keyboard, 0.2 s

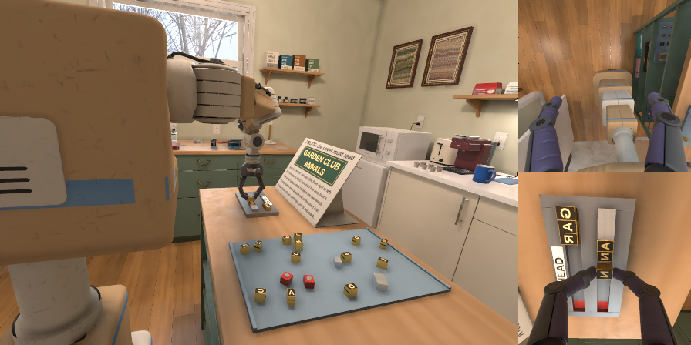R -15 372 929, -1 100 0, -96 -1 -27, 18, tips 0 -18 145, 0 17 146. L -542 135 712, 0 100 0, 96 0 28, 126, tips 0 75 146, 0 -74 147. Base. Camera 416, 2 27 96, 100 -6 0

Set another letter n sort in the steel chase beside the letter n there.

R> s1 x15
